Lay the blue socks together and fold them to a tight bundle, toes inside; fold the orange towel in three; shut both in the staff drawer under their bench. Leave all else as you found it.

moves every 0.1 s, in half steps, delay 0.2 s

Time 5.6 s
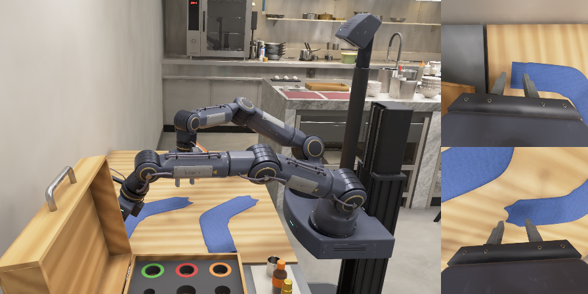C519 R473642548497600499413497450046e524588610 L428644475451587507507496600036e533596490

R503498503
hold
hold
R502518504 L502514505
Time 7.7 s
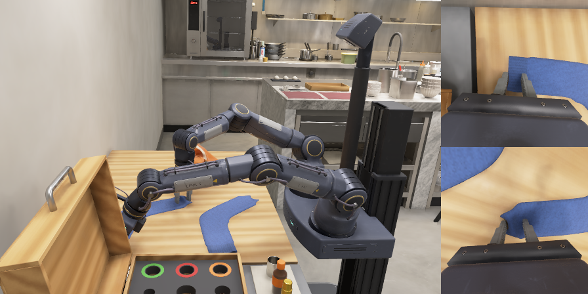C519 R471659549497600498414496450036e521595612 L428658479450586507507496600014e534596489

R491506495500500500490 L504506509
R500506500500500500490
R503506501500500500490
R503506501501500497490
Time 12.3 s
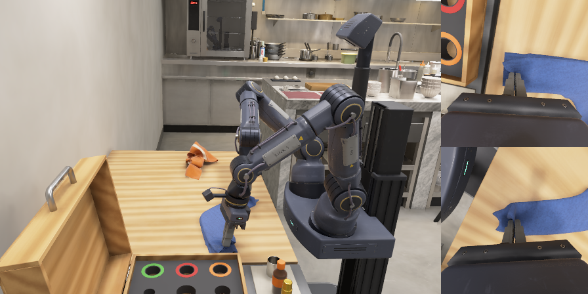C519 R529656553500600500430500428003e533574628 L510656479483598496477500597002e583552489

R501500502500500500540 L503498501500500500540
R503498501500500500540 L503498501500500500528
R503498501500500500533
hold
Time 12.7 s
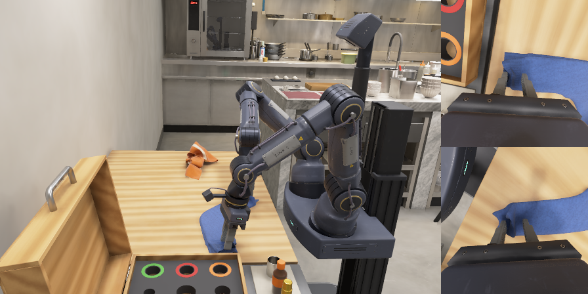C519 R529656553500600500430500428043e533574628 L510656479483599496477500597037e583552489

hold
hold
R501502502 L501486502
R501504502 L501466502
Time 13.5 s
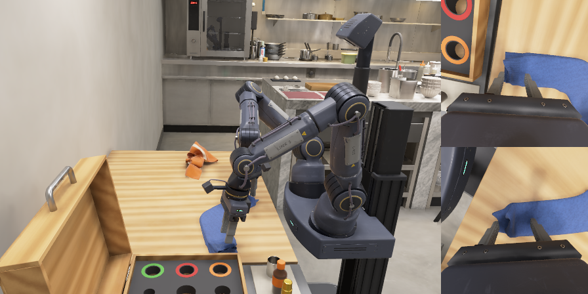C519 R529657553501600500430501428068e533575628 L510648479484599497480500598044e586551490

R501510502 L518440516500548480500
R501508502 L517454514501540482500
R501508502e494510501 L512474508501526488500
hold
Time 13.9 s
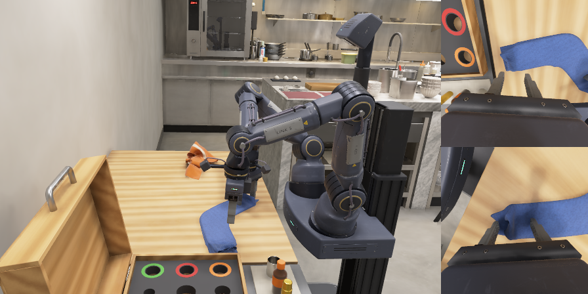C519 R529659553500600500430500428068e532575627 L513634482496600500510501599044e590550490

hold
hold
R503508503502500499500
R503508503502500499460
R500506500502500499460
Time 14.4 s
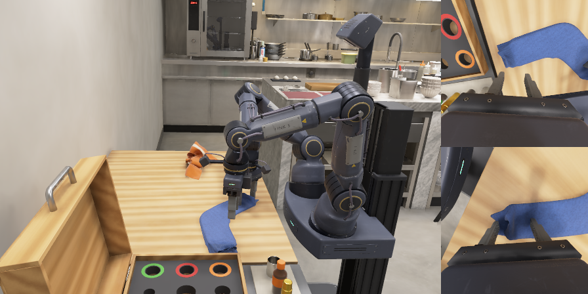C519 R529659553500600499430499428068e532576628 L514632482500600501518499598044e589551490

R497506497502500499460
R488508488
R480506481
R479506479503500497490
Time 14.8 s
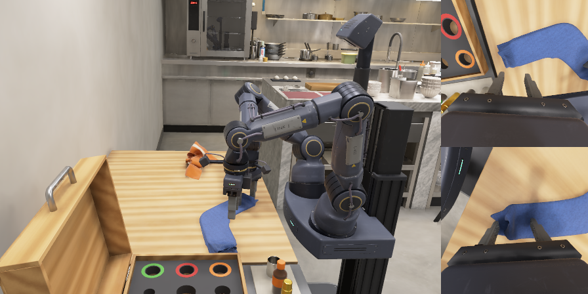C519 R529659552499600499430499428068e532576627 L514632482500600501518499598044e589551490

R483508482503500497490
R488508488502500499490
R497508497502500499490
R501508502502500499490
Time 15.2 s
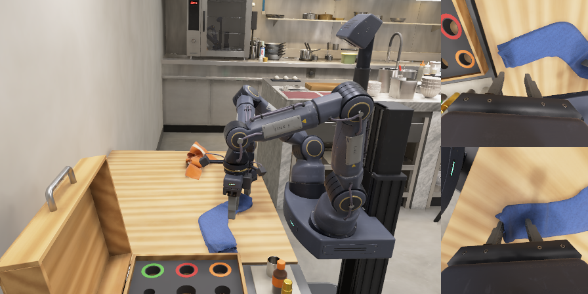C519 R524659548500600499430500428046e530578623 L514632482500600501518499598044e589551490

R504508505502498499490
R502508504502498499490
R502508505502500499490
hold
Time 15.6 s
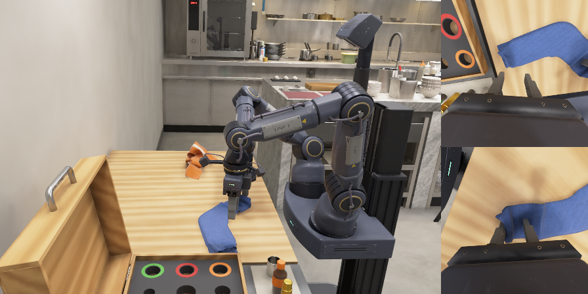C519 R523659547499600499431499428037e530578622 L514632482500600501518499598044e589551490

hold
R504508505503500497490
R504508505503500497490
R504508505502500499491
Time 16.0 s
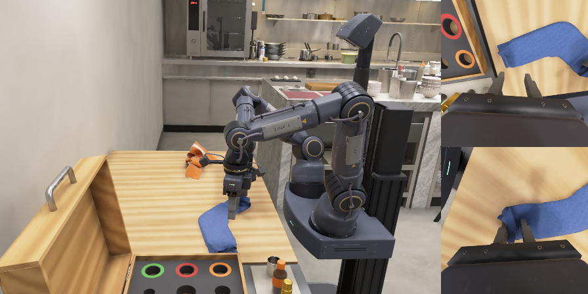C519 R523659547499600499431498428027e530578622 L514632482500600501518499598044e589551490

R504508505502500499491
hold
hold
R500488500505500496500
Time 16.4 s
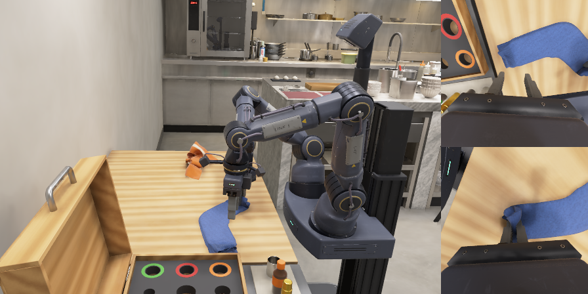C519 R523659547499600499430499428008e530578622 L514632482500600501518499598044e589551490

R496468495506500493500
R486452484507500492500
R478444477511500491500
R466454465514500487500
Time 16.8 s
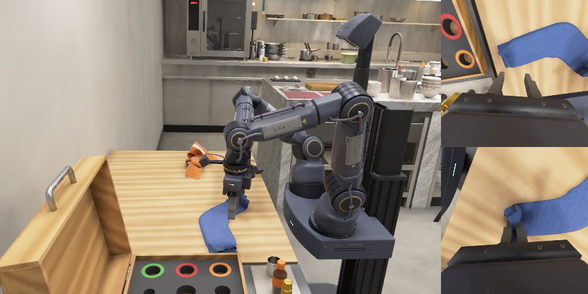C519 R522654546502600502430503428008e530578621 L514632482500600501518499598044e589551490

R458474457516500486495
R458498457516500486500
R463514462514500487500
R467524467514500487500
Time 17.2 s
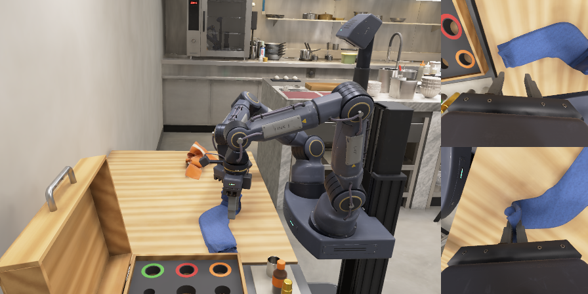C519 R514646538512598513431518429007e528582608 L514632482500600501518499598044e589551490

R471526471512500488500
R476526476509500491500
R480522481508500494500
R491512489
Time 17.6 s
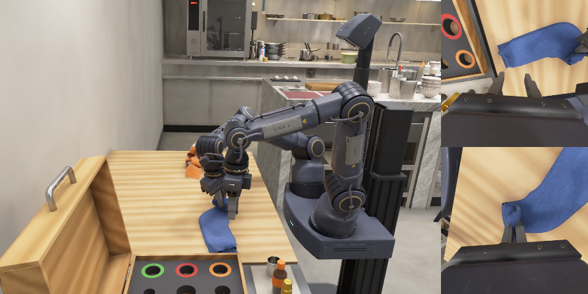C519 R506652530522595523434532432005e528595587 L514632482500600501518499598044e589551490

hold
hold
hold
R501500502
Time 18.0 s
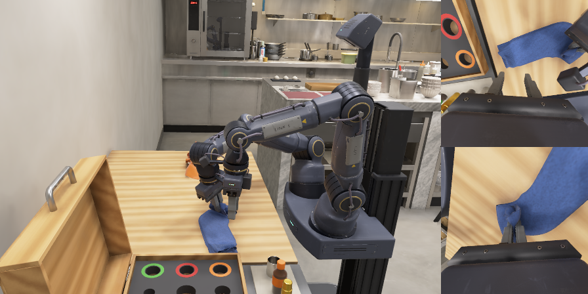C519 R505654528523594525434534433005e528598583 L514632482500600501518499598044e589551490

R501500502500500500529
hold
hold
hold
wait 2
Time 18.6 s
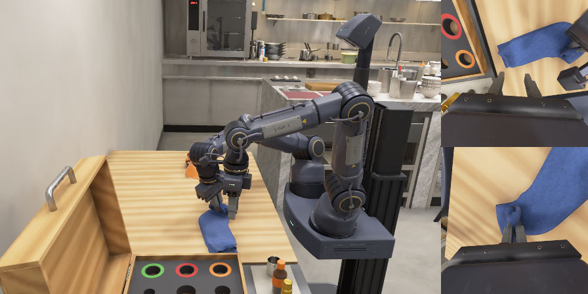C519 R505654528523594525434534433019e528598583 L514632482500600501518499598044e589551490

hold
hold
R503494503498500501500
R505474506492500506500
R508452512485500516500e495454557
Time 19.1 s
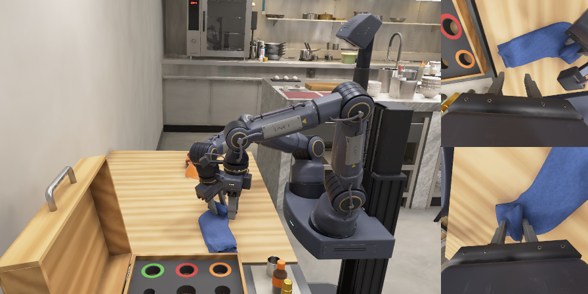C519 R505654528523594525434534433034e528598583 L514632482500600501518499598044e589551490

R509430529480506523500
R509420549476514524500
R504430582482526519500
R499446608491536513500
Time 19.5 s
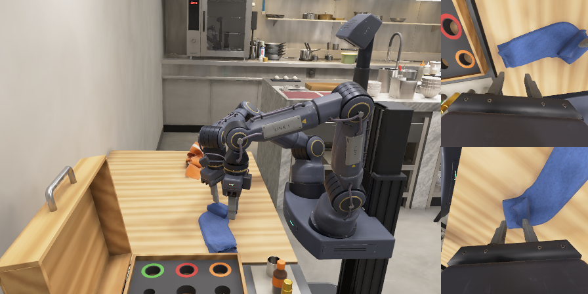C519 R506641534510599510428514433034e529584601 L514632482500600501518499598044e589551490

R496460625497544508500e532450622
R496468630500546504500e539460614
R495472634501548502500e549460607
R496476631501548502500e559462596 L502498505498502501500
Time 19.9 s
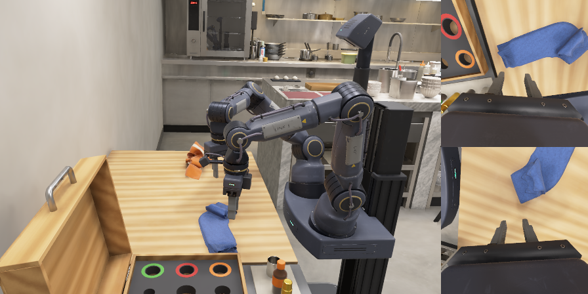C519 R505632559504600504410505457034e536572628 L514632482500600501518499598044e589551490

R495482634502550504500e569466587 L501500522498508501500
R494488635500548504500 L498502545498514501500
R494494635500548504500 L498506572498522501500
R495500632501548502500 L497508589498528501500
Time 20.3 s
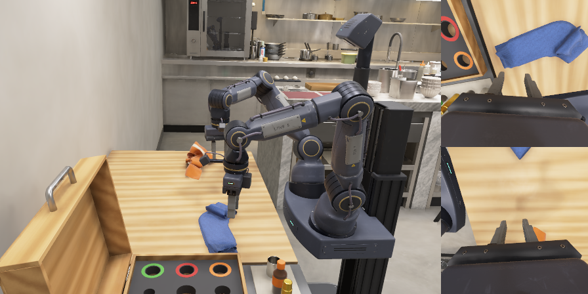C519 R504628583503600503401503488034e546566643 L514632485500600500522500598044e589550490

R494508635502550504500 L497510600498532501500
R494514635500548504500 L497512605498532501500
R496518630500546504500 L498512602500532500500
R495522632502546504500 L496510601500532500500
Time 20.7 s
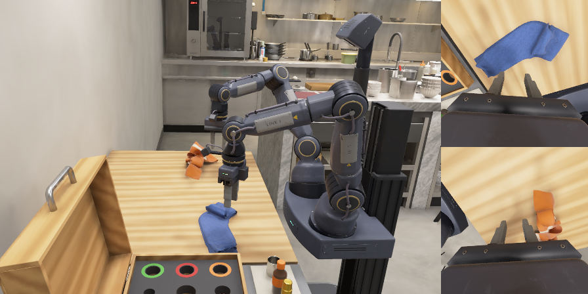C519 R502629612500600502403500523034e563560655 L513634504499600498542502591044e587550492

R494524622502544504500e531498519 L496510597498530501500
R494526613502542504500 L498510591499530503500
R498520587501532502500 L499506571501522502500
R500512557501520502500 L499504547500516500500
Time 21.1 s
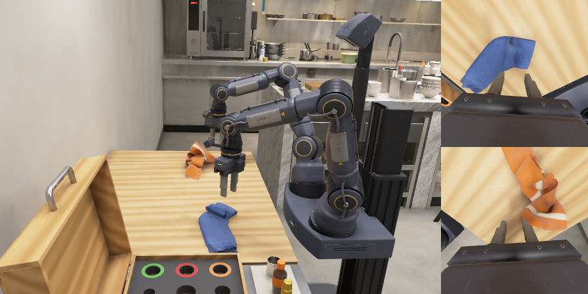C519 R500635642498600502418497558034e575557660 L512637528498600497564503577044e579551498

R500506529501510502500 L500502524
hold
R502498499
hold
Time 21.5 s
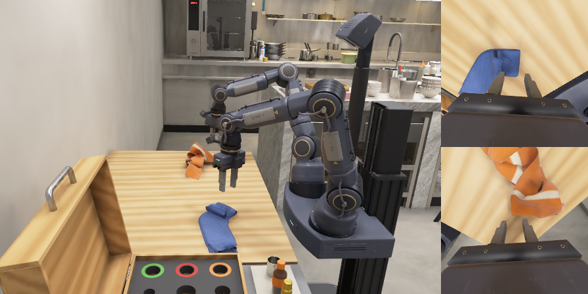C519 R500637650498600502424497565034e576558661 L511638535498600497569503572044e576551500

L502500499
hold
R503498497
R502498495 L503500497
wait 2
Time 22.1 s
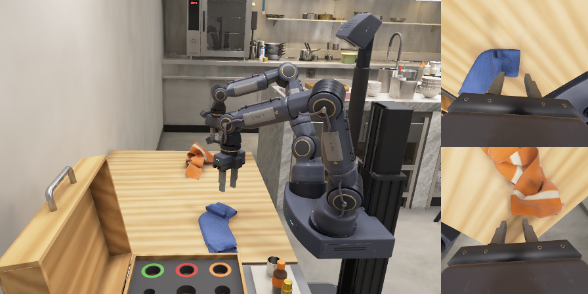C519 R500637650498600502424497565034e576558661 L511638535498600498569503572044e576551500

hold
L502524499
L499550498
L499562498
L501556497
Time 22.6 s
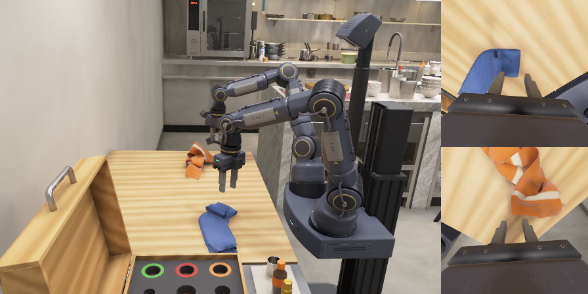C519 R500637650498600502424497565034e576558661 L511642534498600497569503572044e574552501

L504550498
L502542499
L502538499
L502534499
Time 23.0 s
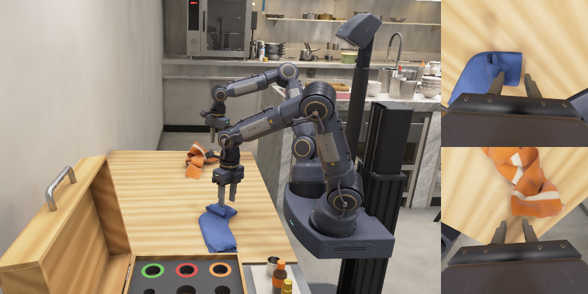C519 R500637650498600502424497565034e576558661 L511653534498600497569503572044e570553501

L502520499
hold
hold
hold
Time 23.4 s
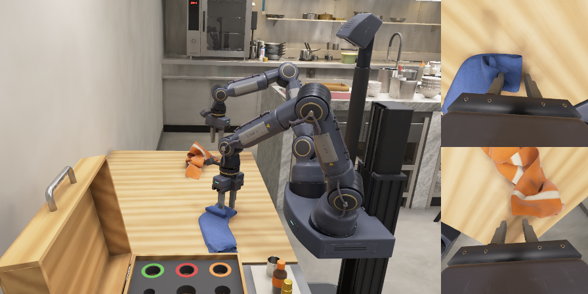C519 R500637650498600502424497565034e576557661 L511658534497600497569504572044e567554502

L501514497502502499460
L499514494502502499460
L493512490503500497460
L488512483
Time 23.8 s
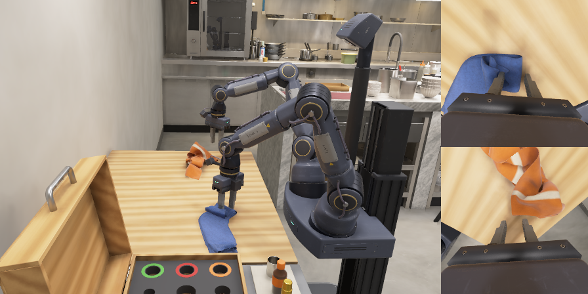C519 R500637650498600502424497565034e576558661 L511658534496600496569505572043e568554502

L486514480
L491514484501500497490
L498514492501500497492
L503514497501500497495
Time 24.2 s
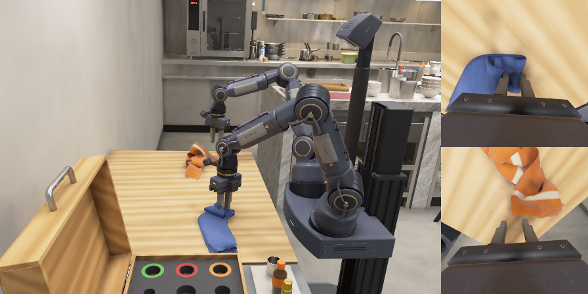C519 R500637650498600502424497565034e576558661 L508658531496600497569505572017e567555502

hold
hold
L506514499
hold
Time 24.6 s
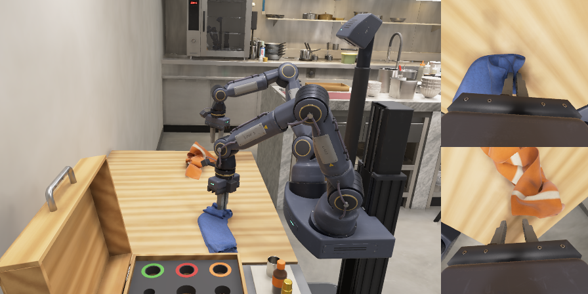C519 R500637650498600502424497565034e576558661 L507658531496600497569505572006e566555501

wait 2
L506494493506494495500
L503474488512486492500
R504498498 L500454476516474491500
L496442467519462489500
L494450459526450486500
